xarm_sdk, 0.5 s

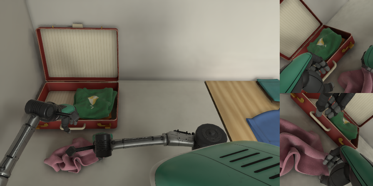R 509 239 16, 1 0 -100, 100 10 1, 25, tips 15 27 124, 21 67 125, 4 67 125, -13 66 121, -28 68 109. L 590 343 104, 1 -1 -100, -93 36 -1, 30, tips 15 -25 124, 21 -69 125, 4 -69 126, -13 -70 122, -27 -71 109. Base. Camera -8 182 769, 75 -14 -65, -15 -99 4
right.set_servo_cartesian([509.3, 239.2, 15.9, 179.4, 0.0, 95.5])
right.set_gripper_position(217)
right.move_thumb(14.9, 27.2, 124.3)
right.move_index(20.6, 67.0, 125.0)
right.move_middle(4.0, 66.6, 124.8)
right.move_ring(-12.7, 66.1, 121.4)
right.move_little(-27.6, 68.4, 109.0)
left.set_servo_cartesian([589.8, 343.4, 103.6, -179.5, -0.2, -111.2])
left.set_gripper_position(261)
left.move_thumb(15.0, -24.6, 124.2)
left.move_index(21.0, -69.0, 125.3)
left.move_middle(4.1, -69.3, 125.6)
left.move_ring(-12.7, -69.7, 121.6)
left.move_little(-27.3, -71.3, 109.5)
base.move(0.0, 0.0, 0.0)

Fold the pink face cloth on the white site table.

right.set_servo_cartesian([508.8, 239.9, 13.4, 179.7, 0.0, 95.7])
right.set_gripper_position(105)
right.move_thumb(14.9, 34.4, 124.3)
right.move_index(20.6, 60.1, 125.0)
right.move_middle(4.0, 59.6, 124.7)
right.move_ring(-12.7, 57.2, 121.4)
right.move_little(-27.7, 59.1, 109.0)
left.set_servo_cartesian([590.2, 343.8, 103.3, -179.5, -0.2, -111.2])
left.set_gripper_position(260)
left.move_thumb(15.1, -24.4, 124.3)
left.move_index(20.9, -69.0, 125.3)
left.move_ring(-12.7, -69.8, 121.6)
left.move_little(-27.3, -71.5, 109.5)
base.move(-0.2, -0.2, 0.0)
